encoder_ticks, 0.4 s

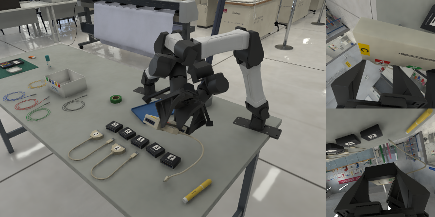R joints 66 39 71 36 154 58, 399 117 122, 92 -15 -36, 19 98 8, 71. L joints 33 21 72 64 138 106, 501 134 200, 62 48 -62, -78 27 -57, 71. Camera 1023 479 645, -70 -50 -52, -57 82 -2
2796,2488,2855,2458,3803,2706,71,2419,2287,2870,2771,3616,3260,71

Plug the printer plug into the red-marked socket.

2796,2488,2855,2458,3803,2705,66,2419,2287,2858,2782,3616,3256,71
